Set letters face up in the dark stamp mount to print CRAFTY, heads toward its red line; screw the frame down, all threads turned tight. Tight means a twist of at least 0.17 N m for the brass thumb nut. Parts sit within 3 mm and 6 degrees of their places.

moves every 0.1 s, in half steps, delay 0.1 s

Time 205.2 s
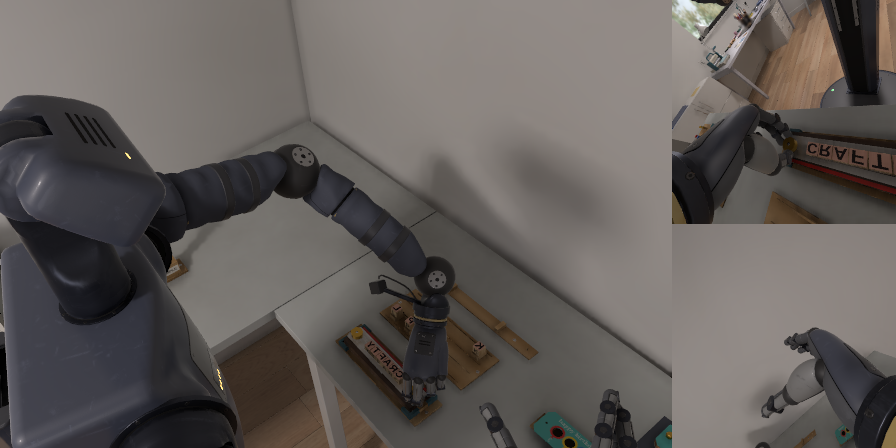C543 R540644331509496600598480491096t515488623i521606624m504606625r487607622l472604602e457700253 L511754409499600495528505596012t513466623i524436625m506441624r490460563l479461557e465662463

L496500501500512502500i497519494m500510496r500500497l500500498
L496500501500532502500r500500497l500500498
L496500503500548502500l500500498
L495500503500556500500
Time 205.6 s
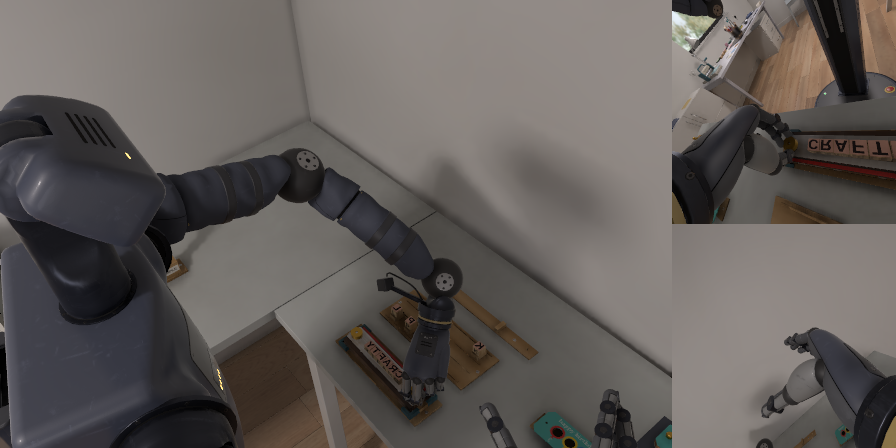C543 R540644331509496600598480491096t515488623i521606624m504606625r487607622l472604602e457700253 L511754409498600495542506591012t515466623i524435626m505443624r490460559l479461554e467663460

L493500504502556500500i497520492m500507496r500499498l500499498
L491502506502556500500
L491502508500556502500t500475489m500504498
L491502508500558502500m500502499r499499499l500499499
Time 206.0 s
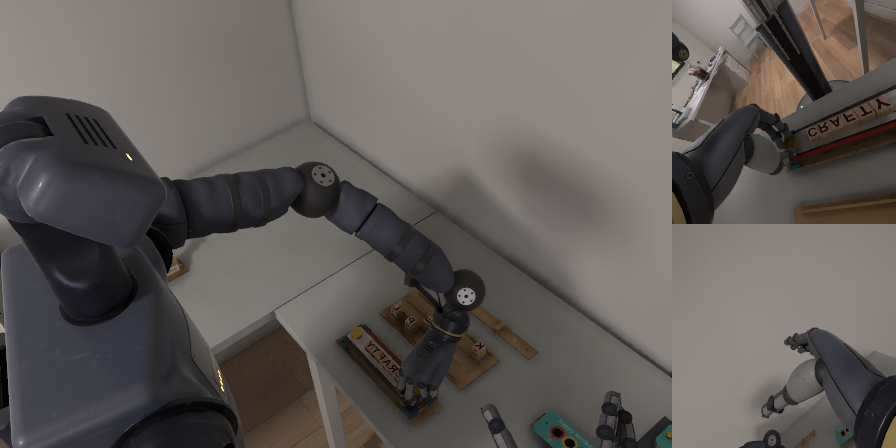C543 R540644331509496600598480491096t515488623i521606624m504606625r487607622l472604602e457700253 L512754408497600496574505567011t518467623i524435626m505447622r491460557l479460552e474664451

L492502510502558502500
L492502510502558502500t498474489i497521492m501501500r500498499l500499499
L494502511502544502500
L495502513502522500500m501499501r500498499
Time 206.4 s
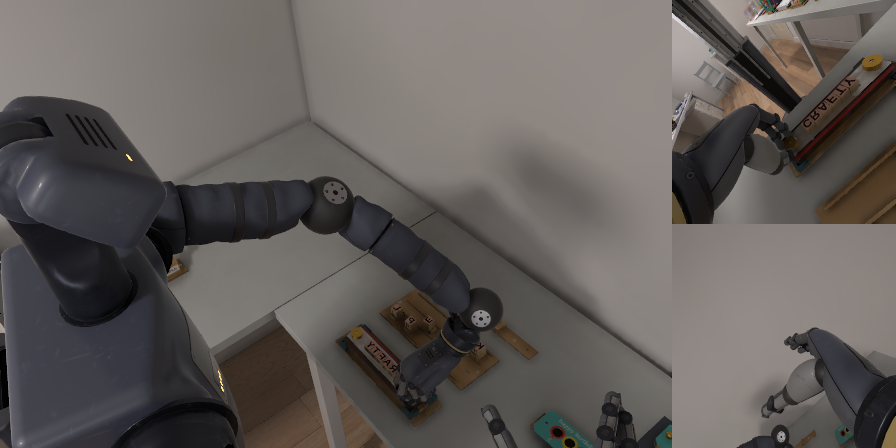C543 R540644331509496600598480491096t515488623i521606624m504606625r487607622l472604602e457700253 L511754408495600498594506533010t519467623i523434626m505448621r490458556l478459551e479664441

L493502514502508500500
Lt495474489
hold
Lt494474489m501497502
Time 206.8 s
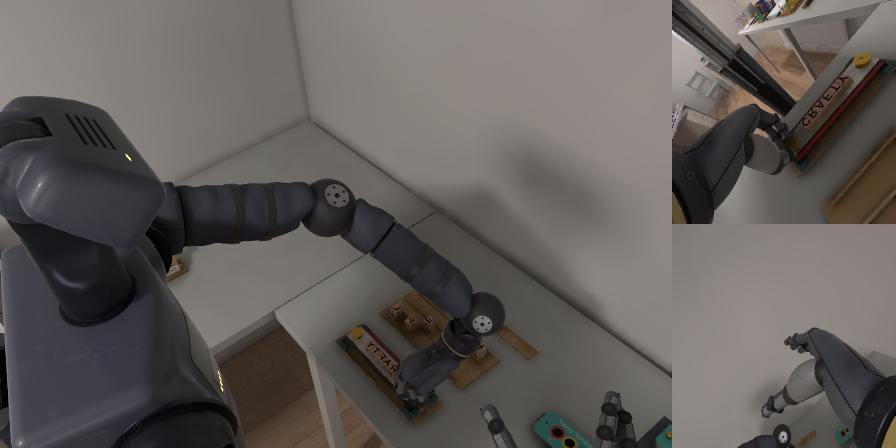C543 R540644331509496600598480491096t515488623i521606624m504606625r487607622l472604602e457700253 L511754408495600498596505528010t520467623i523434626m505448622r490457556l478458550e480664439

Lt497486496i499511497m500499501
Lt501500500i500501500m500500499
Lt500501500i500498500m500498500
Lt500502500i500497500m500496501
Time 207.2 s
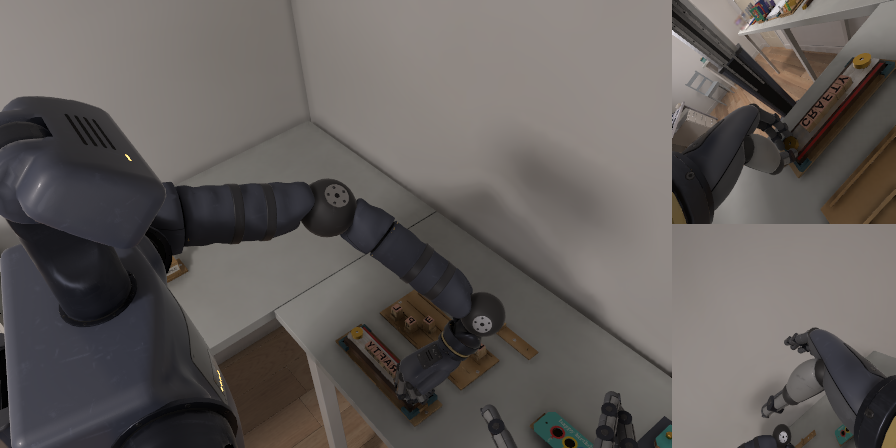C543 R540644331509496600598480491096t515488623i521606624m504606625r487607622l472604602e457700253 L511754408495600498596505528012t520469624i523434626m505449621r490457556l478458550e480664439

Lt499502499i500496499m500494501
Lt498507500i500493500m501484503r500501502l500501501
Lt497508500i500496500m501480504r500504503l500501503
Lt496506501i500499500m502475506r500501505l501502506
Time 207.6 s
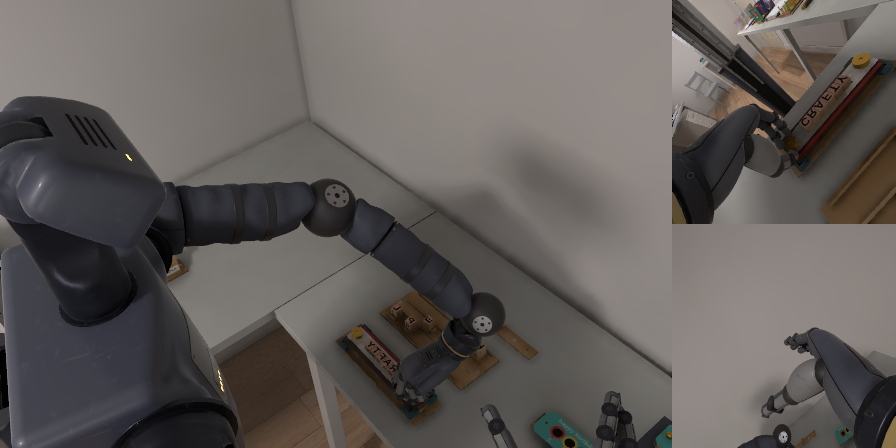C543 R540644331509496600598480491096t515488623i521606624m504606625r487607622l472604602e457700253 L512754408495600498596505528022t519474624i523428626m505446619r490458557l478459551e480664439

Lm502475506r500501504
Lm502489503r500499505l500500502
L500494500m500502500r500501505l500500502
R501500496 L503488495m499507500
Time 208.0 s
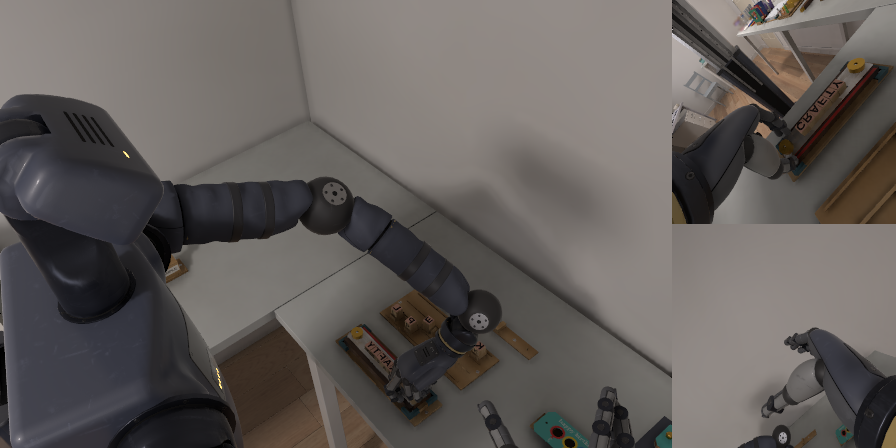C543 R539644332509497600598480491096t515488623i521606624m504606625r487607622l472604602e457700253 L510754410495600499596505528038t516478625i523428625m507421626r490459562l478460556e480664440

L503478495m499506499r500500502
L500470498r500500501l500500502
L497454505500494500500
L494436511500480500500
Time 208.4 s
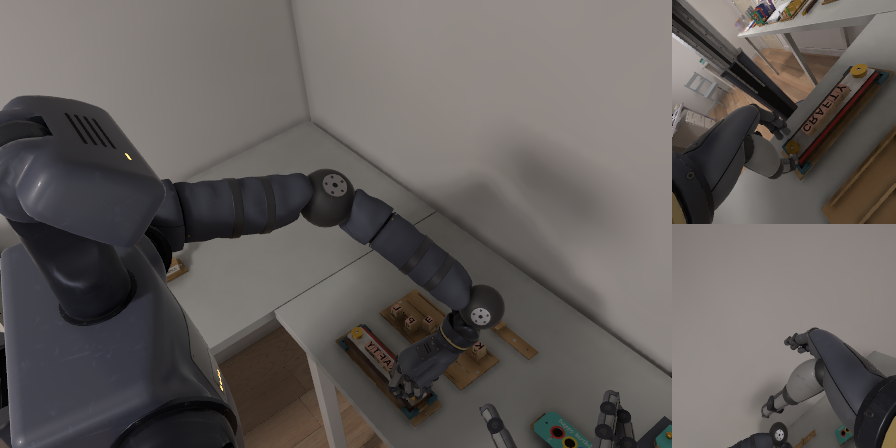C543 R540644331509496600598480491096t515488623i521606624m504606625r487607622l472604602e457700253 L511749409495600499596505528035t516478625i523428625m506428625r490460566l478461558e480661442

R500500502 L488436519500458500500l501500501e474448569
L483452528502434500500
L479466535502418500500
L477474536502412500500
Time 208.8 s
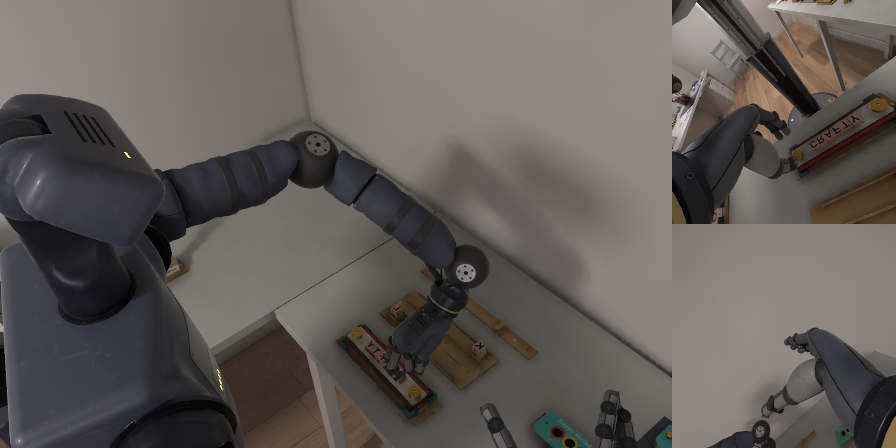C543 R540644331509496600598480491096t515488623i521606624m504606625r487607622l472604602e457700253 L508737414496600499579504561035t516478625i523428625m506428625r490460566l479461560e475651455

L477476536502410498500
L477478536504412497500
L477478536504412499500
L476478534502412500500
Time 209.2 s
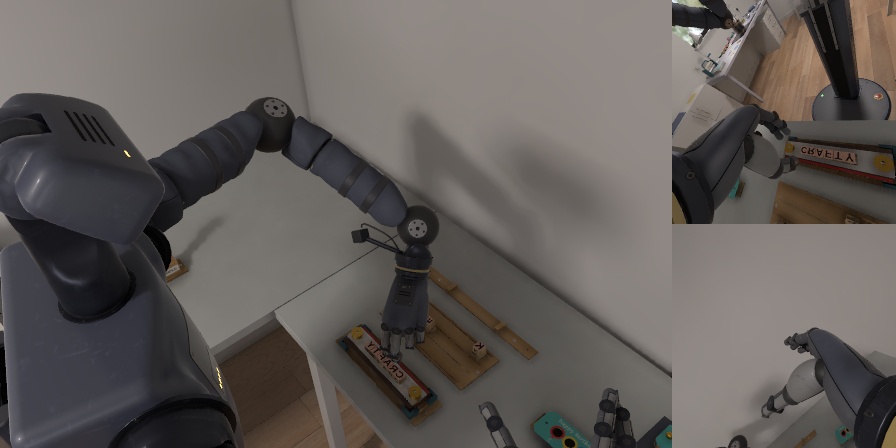C543 R540644332509496600598480491096t515488623i521606624m504606625r487607622l472604602e457700253 L504732421498600499533501594035t516478625i523428625m506428625r490460566l479461560e457645475

L479478535499412496500e410458550
L479480535498414492500e408456540
L480482531496426489500e411470533
L484486522493448485500e427492522
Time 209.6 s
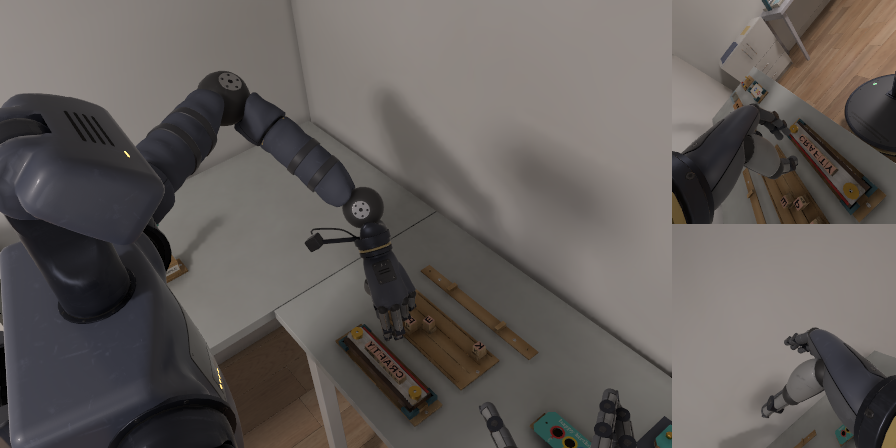C543 R540644332509496600598480491096t515488623i521606624m504606625r487607622l472604602e457700253 L499728428502600499469501595035t516478625i523428625m506428625r490460566l479461560e437636486

L489490517495462485500e442500514
L491492514495466485500e455488510
L491492514495466487500e478466503
Re500500502 L491494504494476489500e480482502
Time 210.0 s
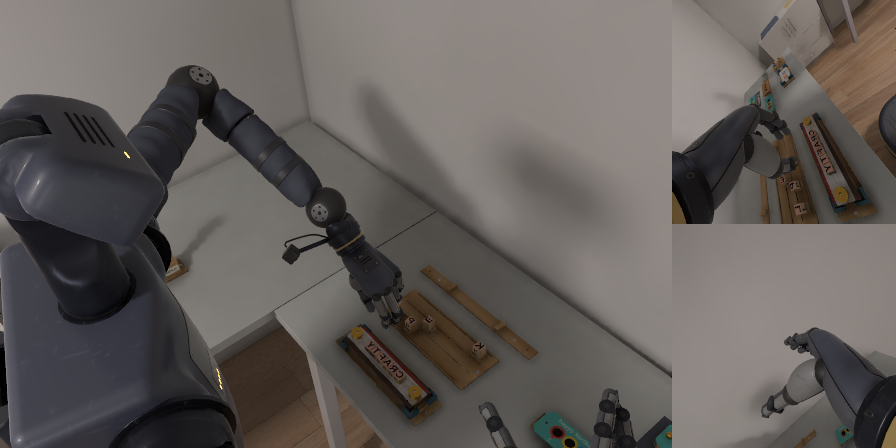C543 R540644332509496600598480491096t515488623i521606624m504606625r487607622l472604602e457700253 L497725432513599497440510579035t516478625i523428625m506428625r490460566l479461560e423634490

L491496498494486493500e465520507
Re500498500 L496498503497488495500e453544508
L500498502497488495500e447560503
L498498502497490495500e441570500
